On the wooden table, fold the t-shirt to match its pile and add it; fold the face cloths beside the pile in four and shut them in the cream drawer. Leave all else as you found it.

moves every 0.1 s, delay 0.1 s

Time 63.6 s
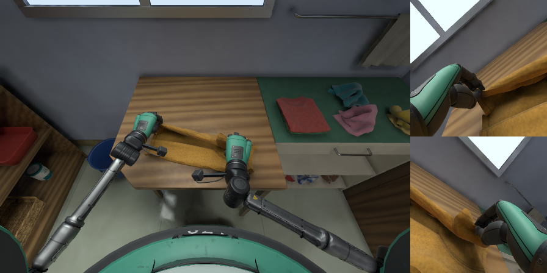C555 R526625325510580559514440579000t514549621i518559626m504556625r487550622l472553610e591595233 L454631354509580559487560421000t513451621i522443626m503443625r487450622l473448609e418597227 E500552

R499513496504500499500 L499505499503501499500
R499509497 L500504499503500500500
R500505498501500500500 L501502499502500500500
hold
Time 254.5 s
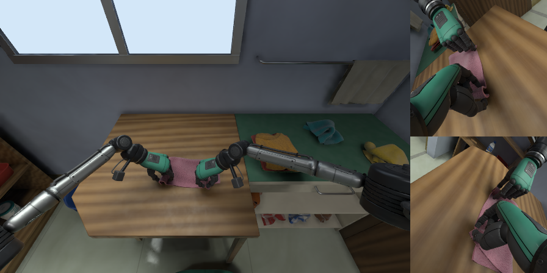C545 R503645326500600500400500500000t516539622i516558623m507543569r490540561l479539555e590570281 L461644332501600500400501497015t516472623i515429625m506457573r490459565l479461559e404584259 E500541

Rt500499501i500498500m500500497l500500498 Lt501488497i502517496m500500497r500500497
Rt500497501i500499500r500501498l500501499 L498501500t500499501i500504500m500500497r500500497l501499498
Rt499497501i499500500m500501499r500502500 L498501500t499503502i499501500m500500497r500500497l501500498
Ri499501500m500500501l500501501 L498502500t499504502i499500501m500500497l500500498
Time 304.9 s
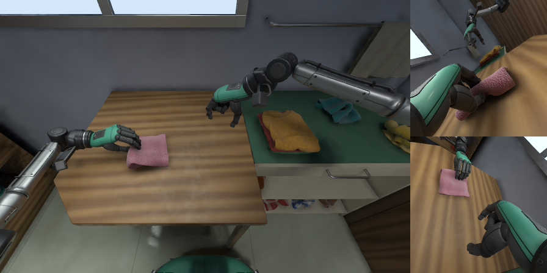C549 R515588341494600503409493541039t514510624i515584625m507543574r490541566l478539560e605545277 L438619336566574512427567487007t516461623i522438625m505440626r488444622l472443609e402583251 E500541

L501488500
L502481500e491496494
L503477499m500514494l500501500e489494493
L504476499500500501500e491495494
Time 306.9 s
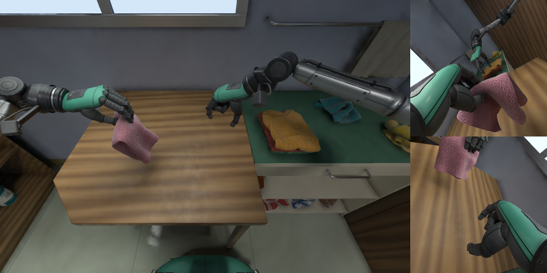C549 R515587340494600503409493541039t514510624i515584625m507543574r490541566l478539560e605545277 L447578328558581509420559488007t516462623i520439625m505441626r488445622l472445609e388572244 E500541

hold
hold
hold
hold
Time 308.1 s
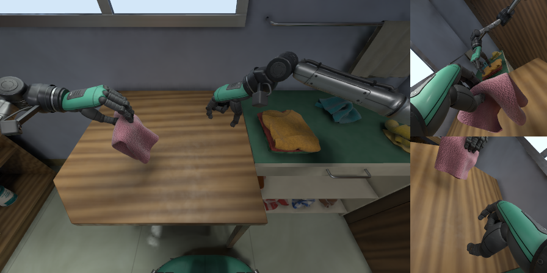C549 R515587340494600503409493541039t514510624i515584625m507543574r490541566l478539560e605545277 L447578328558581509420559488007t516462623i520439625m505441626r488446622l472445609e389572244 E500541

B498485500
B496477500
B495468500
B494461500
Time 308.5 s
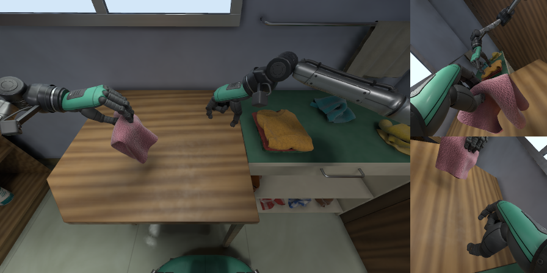C549 R515587340494600503409493541039t514510624i515584625m507543574r490541566l478539560e604545277 L448578328558581509420559488007t516462623i520439625m505441626r488446622l472445609e388572244 E500541

B494455501
B493450501
R501500500 B492446501
B491444500
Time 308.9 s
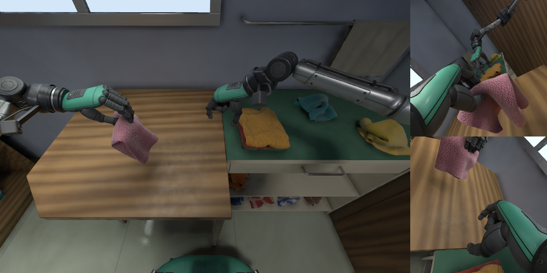C549 R515587340494600503409493541039t514510624i515584625m507543574r490541566l478539560e602545277 L448578328558581509420559488007t516462623i520439625m505441626r488446622l472445609e386572244 E500541

B491442500
B491441500
B492443501
B492446501
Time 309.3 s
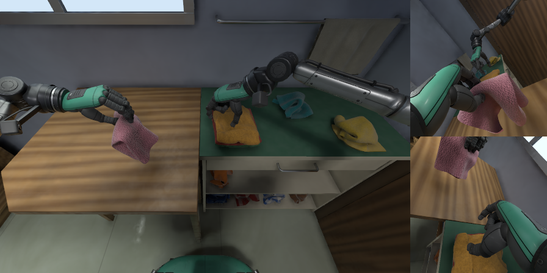C549 R515587341494600503409493541039t514510624i515584625m507543574r490541566l478539560e602545278 L447578328558581509420559488007t516462623i520439625m505441626r488446622l472445609e385572244 E500541

B492449500
B493454500
B494460500
B495467500
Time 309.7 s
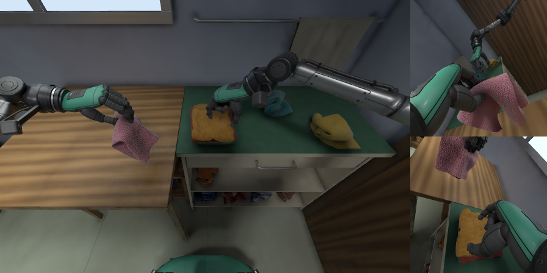C549 R515587341494600503409493541039t514510624i515584625m507543574r490541566l478539560e602545278 L447577328558581509420559488007t516462623i520439625m505441626r488446622l472445609e386572244 E500541

B496475500
B498483501
B499491500
hold
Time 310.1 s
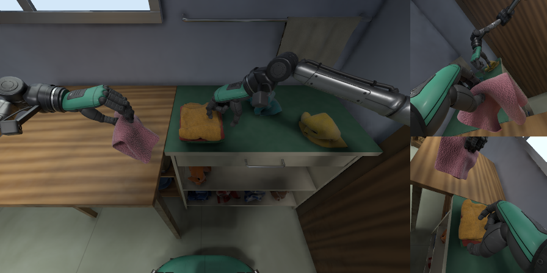C549 R515587341494600503409493541039t514510624i515584625m507543574r490541566l478539560e604545277 L447577328558581509420559488007t516462623i520439625m505442626r488446622l472445609e387572244 E500541

hold
hold
hold
hold
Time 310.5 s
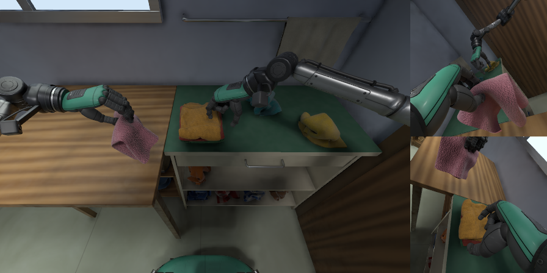C549 R515587340494600503409493541039t514510624i515584625m507543574r490541566l478539560e605545277 L447578328558581509420559488007t516462623i520439625m505441626r488446622l472445609e389572244 E500541

hold
hold
E498501
E484508
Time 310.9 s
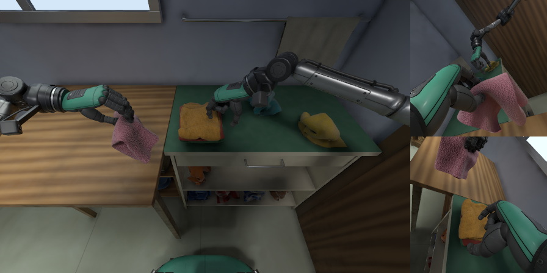C549 R515587341494600503409493541039t514510624i515584625m507543574r490541566l478539560e605545277 L447578328558581509420559488007t516462623i520439625m505442626r488446622l472445609e389572244 E500541

E461520
E444529
E446528
hold
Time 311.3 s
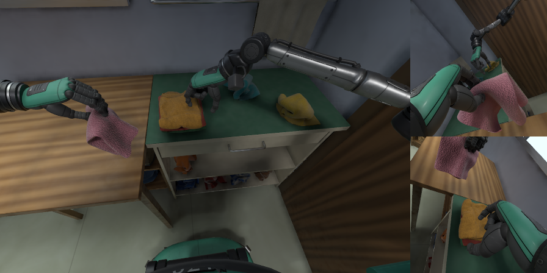C554 R497586342493600502404493527039t514510624i515584625m507543574r490541566l478539560e595543294 L432576319556581518423559476007t516462623i520439625m505442626r488446622l472445609e387570227 E491546

hold
hold
hold
hold
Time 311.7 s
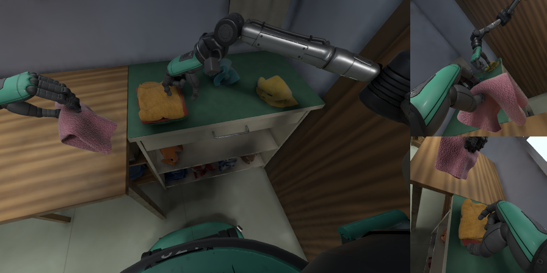C556 R487585342493600502402493518039t514510624i515584625m507543574r490541566l478539560e589542302 L424575313554581523425559469007t516462623i520439625m505442626r488446622l472445609e387569218 E486549

hold
hold
hold
hold
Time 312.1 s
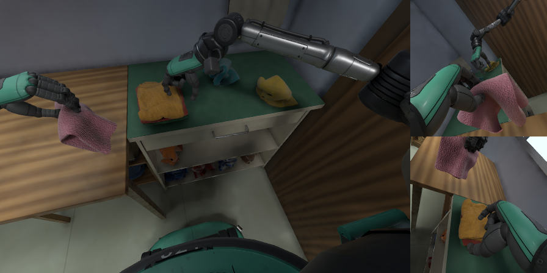C556 R487585342493600502402493518039t514510624i515584625m507543574r490541566l478539560e589542302 L424575313554581523425559469007t516462623i520439625m505442626r488446622l472445609e387569218 E486549

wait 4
Rt501499500i500501500
Rt500495501i501506501m499501510r500499504
Rt500488501i503514501m498508529r500499522l502496510
Rt500482499i505515500m498535546r498523549l500507535
Rt500484498i505514498m498554539r496554551l495538548
Ri503509498m500549521r498565531l490565532
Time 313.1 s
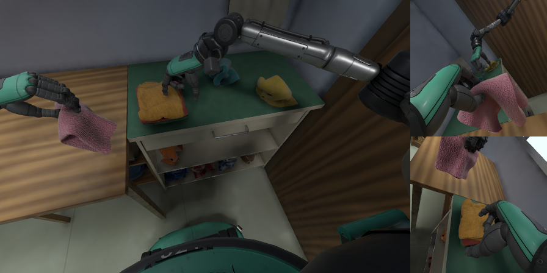C556 R487585342493600502402493518061t515498625i518597626m505552605r490540591l480535573e589542302 L424575313554581523425559469007t516462623i520439625m505442626r488446622l472445609e387569218 E486549

Rt500495499m500529505r500541508l493552510
Rm500515500r501517498l498528495
Rr500507499l501510496
Rl501507497
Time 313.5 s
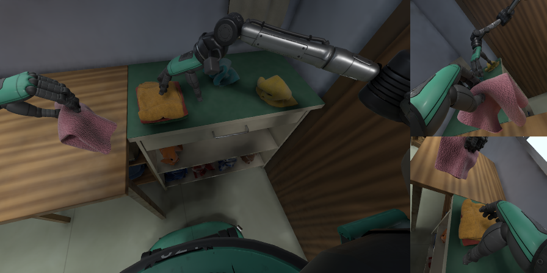C556 R487585342493600502402493518096t515488623i521606624m504602626r488601622l471597606e589542302 L424575313554581523425559469007t516462623i520439625m505442626r488446622l472445609e387569218 E486549

R504500498500501501500t500505501i500495501m500494499r500495500l500498501
R513502495501504503500t500510502i500489502m500488500r500489500l500492504
R522504492502508504500t500513501i500488501m500488500r500489500l500493504
R529505489503511506500t500513500i500488500m500488500r500489500l500492503
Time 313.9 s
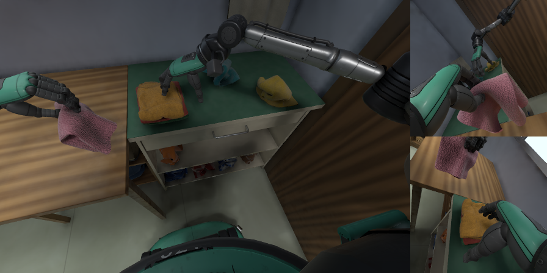C556 R489585341491600502403491521093t515492624i521601625m504600625r487599622l472599605e592542300 L424575313554581523425559469007t516462623i520439625m505442626r488446622l472445609e387569218 E486549

R533507486503512507500t500510500i501490500m500489500r500489500l500493502
R533508486502512508500t500502500i500499500m500499500r500494500
R531510488502512507500t501515500i500493500m500495500r500496500l500498500
R529511490503512507500t500504500i500497500m500497500
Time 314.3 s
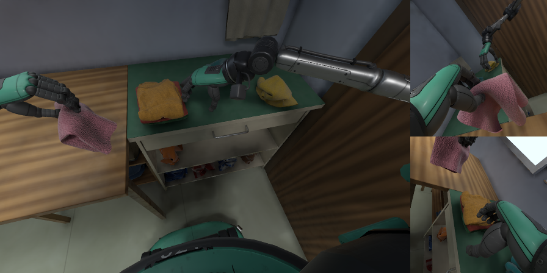C556 R502588336482598509409480536067t515505625i521588626m504587625r487587622l473586610e608542288 L424575313554581523425559469007t516462623i520439625m505442626r488446622l472445609e387569218 E486549

R527512491503512507500
R525512492503512507500
R524513493503512507500t500501500r500499500l499503498
R521514495504512507500t500507500i500497500m500499500l499503498
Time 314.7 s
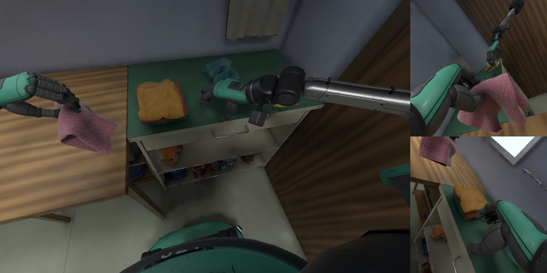C556 R514593333474595518420469551059t515510625i521585626m504585625r487585622l474583611e619539274 L424575313554581523425559469007t516462623i520439625m505442626r488446622l472445609e387569218 E486549

R519515496506510506500t500499500i500501500r500498500l499503498
R517515495506509505500t500506500i500496500m500497500l499502498
R516515496506509504500t500498500i500499500m500498500l499503499
R515515497506508504500t500501500i500500499m500499500r500498500l499502498
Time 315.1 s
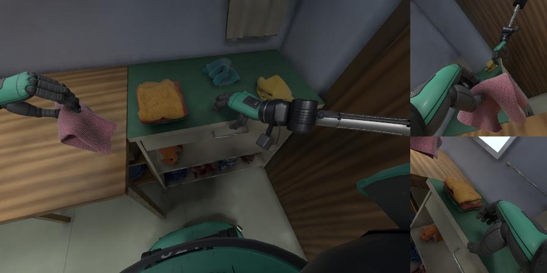C556 R522599331469591529432458560056t515513625i521584626m504583625r488584622l473584611e624537265 L424575313554581523425559469007t516462623i520439625m505442626r488446622l472445609e387569218 E486549

R515517497506509505500t500498500i500499500m500499500l500500499
R516519497507510505500t500500499i500497500m500498500r500497500
R516521497508510506500t500504499i500497500l500498500
R515524497508510506500t500502500i500498500m500497500r500498500l500497500
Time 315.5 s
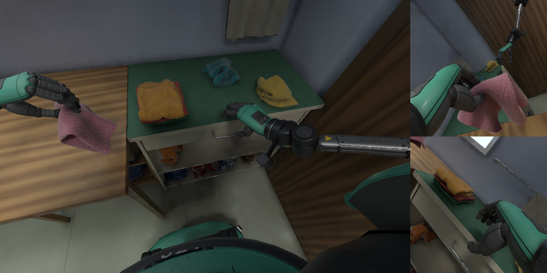C556 R529606330468585542444448564053t515513624i521581625m504581625r488582622l473584609e625537263 L424575313554581523425559469007t516462623i520439625m505442626r488446622l472445609e387569218 E486549

R515526497508511506500t500505500i500498500
R514526498508511506500t500510499i500494499m500497499r500498500l500497500
R512527499508511506500t500502500i500498500m500499500
R510527499508511506500t500505500i500496500m500497500r500498500l500498500
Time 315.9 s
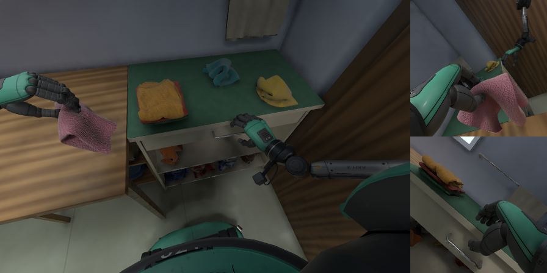C556 R535617329468576557459435564044t515519624i521578625m504578625r488579622l473581609e623544263 L424575313554581523425559469007t516462623i520439625m505442626r488446622l472445609e387569218 E486549

R508527499508511505500t500495501i500501501m500499501
R506526501509510505500t500497500i500499500m500498500r500498500l500498500
R503527505510508504500l500499500
R502528510510507503500t500499500i500499500m500498500r500498500l500498500
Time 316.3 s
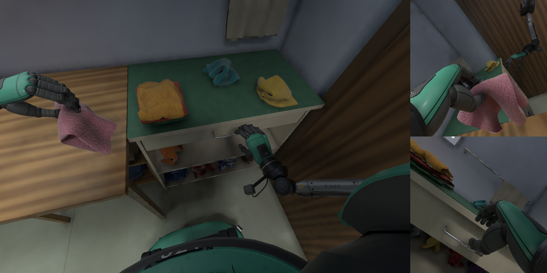C556 R539628330472565570475424560042t515519624i521576626m504576626r488578622l473579609e618558263 L424575313554581523425559469007t516462623i520439625m505442626r488446622l472445609e387569218 E486549

R500529516510507503500t500501500m500499500l500499500
R498527518510507503500t500499500l500499500
R496522516509506503500t500505500i500497500m500499500
R497515512506504502500t500501500i500499500
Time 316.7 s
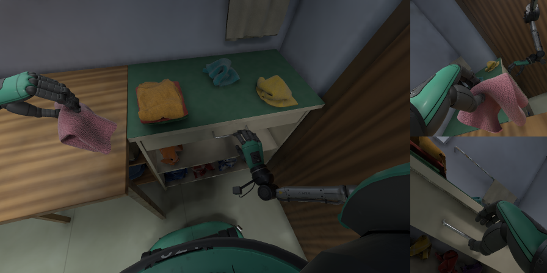C556 R539640336476552582485415550041t515518624i521575626m504575625r488576622l472577609e608574264 L424575313554581523425559469007t516462623i520439625m505442626r488446622l472445609e387569218 E486549

R498507506503502501500
Ri500501500
hold
hold
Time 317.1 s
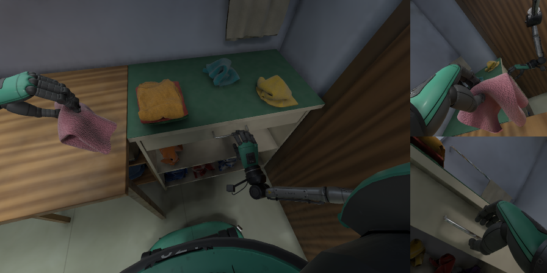C556 R538643340478546586489411545039t515520624i521574626m504574625r488576622l472577609e602580264 L424575313554581523425559469007t516462623i520439625m505442626r488446622l472445609e387569218 E486549

hold
R500501500r500499499l500499500
R500502504
R499504508t500501500i500499500m500499500r500498500l500498500
R498506512t500504500i500497500
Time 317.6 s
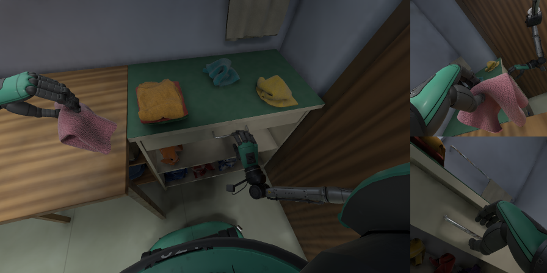C556 R538644340478547586489411545039t515520624i521574626m504574625r488575621l472577609e601580265 L424575313554581523425559469007t516462623i520439625m505442626r488446622l472445609e387569218 E486549

R496507515t500502500i500498500m500498500l500498500
R496507516499500499500t500504500i500497500r500498500
R496508515t501509498i500495499m500496499
R497506512t500500501i500499500m500499500
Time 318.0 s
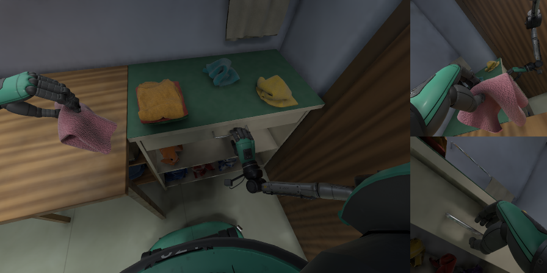C556 R537647346478547586488412546035t515522624i521572626m504572625r488573622l472575609e597583267 L424575313554581523425559469007t516462623i520439625m505442626r488446622l472445609e387569218 E486549

R498504508t500498500i500501500
R499502504
Rt500498500
hold
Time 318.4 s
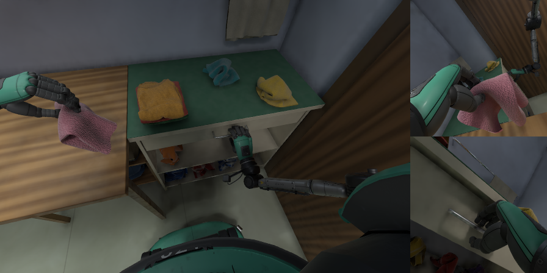C556 R536649350478547585488412546032t515523624i521571625m504571625r488572622l472574609e594584268 L424575313554581523425559469007t516462623i520439625m505442626r488446622l472445609e387569218 E486549

hold
Rt500504500i500495500m500495500r500495500l500495500
Rt500505500
Ri500495500m500495500r500495500l500495500
Rt500504500i500495500m500495500r500495500l500495500
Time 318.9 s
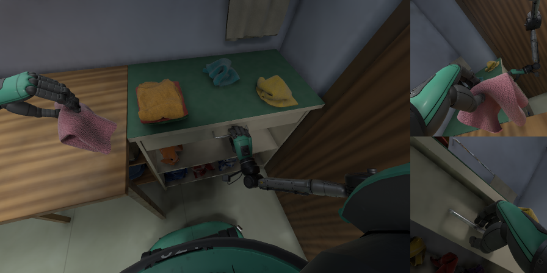C556 R536649350479548585488412546027t515525624i521567625m504568625r488568622l472571609e594584268 L424575313554581523425559469007t516462623i520439625m505442626r488446622l472445609e387569218 E486549

Rt500504500i500496500m500496500r500495500l500495500
Rt500504500i500497500m500497500
hold
Rt501510497i500494498m500497499
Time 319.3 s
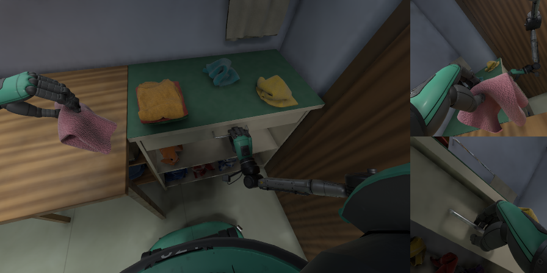C556 R536649350479548585488412546017t515530624i521563625m504563625r488563622l472565609e594584268 L424575313554581523425559469007t516462623i520439625m505442626r488446622l472445609e387569218 E486549

Rt500503500i500495500m500495500r500495500l500495500
Rt499502500m500495500
Rt499499502i500498501m500496501r500495500l501495500
Rt499502501i500495500m500495500r500494500l501495500
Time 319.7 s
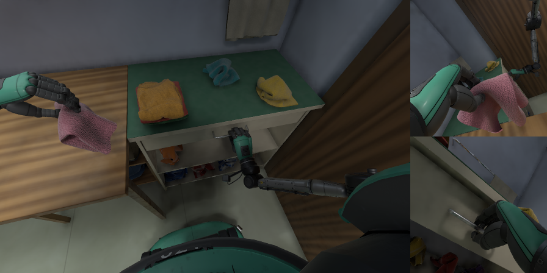C556 R536649350479548585488412546008t516535624i521558625m504558625r488559622l472561609e594584268 L424575313554581523425559469007t516462623i520439625m505442626r488446622l472445609e387569218 E486549

Rt500504500i500495500m500495500r500499500l500495500
Rt500506500i500497500m500494500r500500499l500495500
Rt500505500i500500499m500498500l500496500
Rt500505500i500500499m500500499l501500500
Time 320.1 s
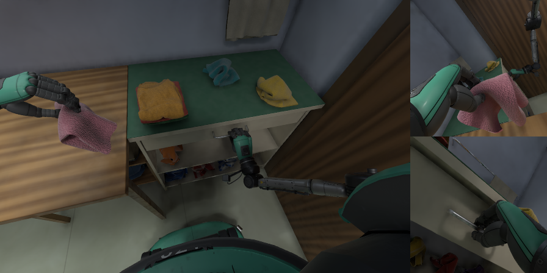C556 R536649350479547585488412546001t515538624i521555626m504553626r487557622l472556609e594584268 L424575313554581523425559469007t516462623i520439625m505442626r488446622l472445609e387569218 E486549

Rt501508497i500493498m500496498r500499500l501498500
Rt502521491i499485495m500492496r500497499l501497499
Rt504531483i498479491m501488494r501495498
Rt505533482i498479490m501489494r501494498l500496499
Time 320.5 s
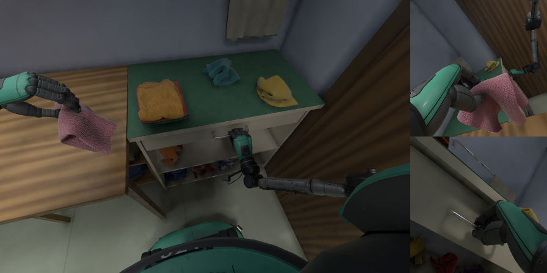C556 R536649350479547585488412546000t515541624i521554626m504552626r487557622l472556610e594584268 L424575313554581523425559469007t516462623i520439625m505442626r488446622l472445609e387569218 E486549

Rm501490495r501496498
Rt504532482l500496499
Ri498480491l501495499
R501500497r500497499
R501500495
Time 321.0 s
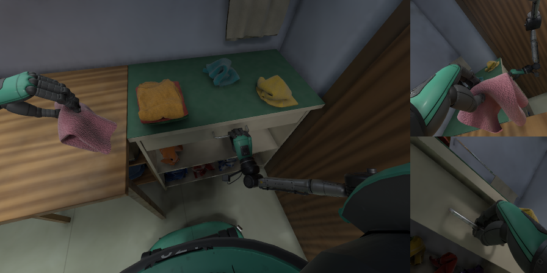C556 R536649351479548586487412546000t515542624i521553625m504550625r488556621l472555610e594584268 L424575313554581523425559469007t516462623i520439625m505442626r488446622l472445609e387569218 E486549

R502500493
R502500492
R502500492
R502500492
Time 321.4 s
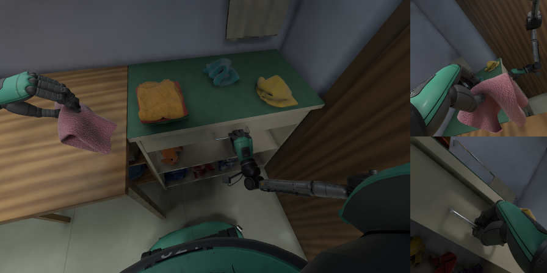C556 R537649348479547586487412546000t515542624i522553626m504550625r488556621l472555610e595584267 L424575313554581523425559469007t516462623i520439625m505442626r488446622l472445609e387569218 E486549

R502500492
R502500493
R502500493
R502500493
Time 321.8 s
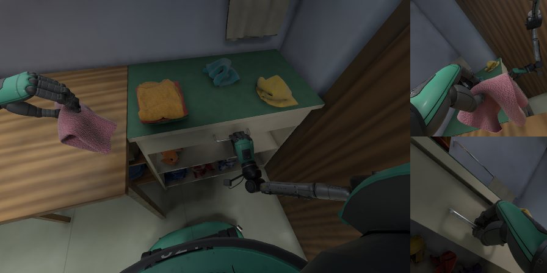C556 R537649346479547586487412546000t515542624i522553626m504550625r488556621l472555610e596584266 L424575313554581523425559469007t516462623i520439625m505442626r488446622l472445609e387569218 E486549

R502500494m500492496l501494498
R501500496
hold
R501500498
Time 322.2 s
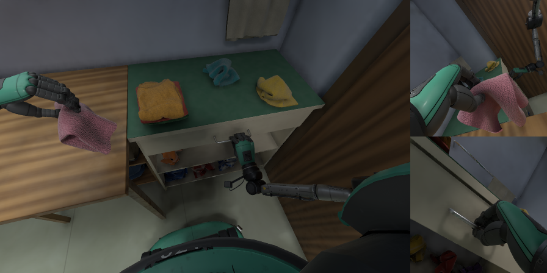C556 R538649345480547586487412546000t515542624i522553626m503549625r488555621l472555610e597583266 L424575313554581523425559469007t516462623i520439625m505442626r488446622l472445609e387569218 E486549

hold
R502500495
R503500490
R504500484
R505500480
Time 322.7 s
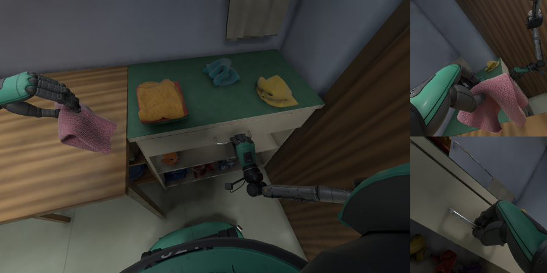C556 R538649342479548586487412546000t515542624i522553626m503549625r488555621l472555610e598583265 L424575313554581523425559469007t516462623i520439625m505442626r488446622l472445609e387569218 E486549

R506500478
R506500477
R506500478
R506500478
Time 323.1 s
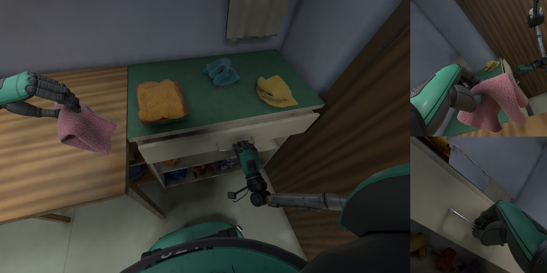C556 R540649334479548586487412546000t515542624i522553626m503549625r488555621l472555610e601582262 L424575313554581523425559469007t516462623i520439625m505442626r488446622l472445609e387569218 E486549

R506500478
R507500477
R507500477
R507500478
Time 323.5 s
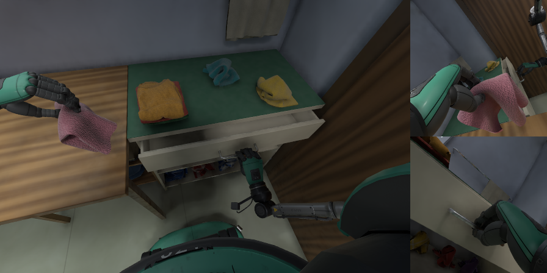C556 R543649325479548585487412546000t515542624i522552626m503549625r488555621l472555610e603581259 L424575313554581523425559469007t516462623i520439625m505442626r488446622l472445609e387569218 E486549

R506500478t503532483
R506500478
R507500478
R507500478
